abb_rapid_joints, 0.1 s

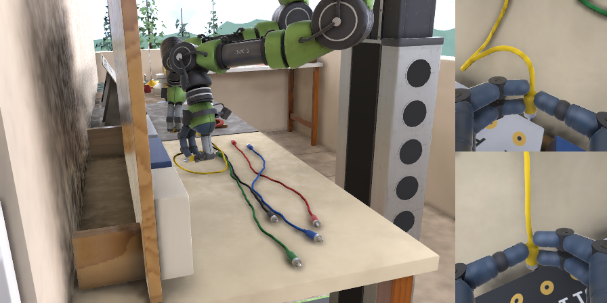R joints 7 -12 95 -30 -86 -76, 377 -292 74, 11 15 -98, 29 94 18, 5, tips 0 -11 127, 12 10 130, -12 12 130. L joints -41 1 82 -15 -104 -32, 376 -16 74, 12 -23 -97, -29 92 -26, 5, tips 0 11 127, 12 -10 130, -12 -12 130. Torso joints 837. Base. Camera 550 942 395, -25 -92 -30, -96 27 -3
T_ROB_R: MoveAbsJ [7.3,-12.1,95.4,-30.0,-86.3,-75.9], vmax, fine, tool0;
T_ROB_R: g_MoveTo 4.6;
T_ROB_R: Set_thumb [0.0,-10.7,127.2];
T_ROB_R: Set_index [11.5,10.2,129.9];
T_ROB_R: Set_middle [-11.5,11.8,130.4];
T_ROB_L: MoveAbsJ [-40.8,1.2,82.2,-14.9,-103.7,-31.6], vmax, fine, tool0;
T_ROB_L: g_MoveTo 4.9;
T_ROB_L: Set_thumb [0.0,11.1,127.2];
T_ROB_L: Set_index [11.5,-10.0,129.9];
T_ROB_L: Set_middle [-11.5,-11.7,130.1];
Set_torso [836.7];
Set_base [0.0,0.0,0.0];

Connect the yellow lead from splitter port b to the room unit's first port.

T_ROB_R: MoveAbsJ [4.5,-12.5,95.5,-28.6,-79.7,-84.7], vmax, fine, tool0;
T_ROB_R: g_MoveTo 0.0;
T_ROB_R: Set_thumb [0.0,4.4,116.4];
T_ROB_R: Set_index [11.5,-2.4,122.7];
T_ROB_R: Set_middle [-11.5,-1.5,122.7];
T_ROB_L: MoveAbsJ [-44.9,5.0,77.5,-17.5,-97.3,-39.2], vmax, fine, tool0;
T_ROB_L: g_MoveTo 0.0;
T_ROB_L: Set_thumb [0.0,-4.1,117.1];
T_ROB_L: Set_index [11.5,2.6,122.7];
T_ROB_L: Set_middle [-11.5,1.6,122.7];
Set_base [-0.1,0.0,0.0];
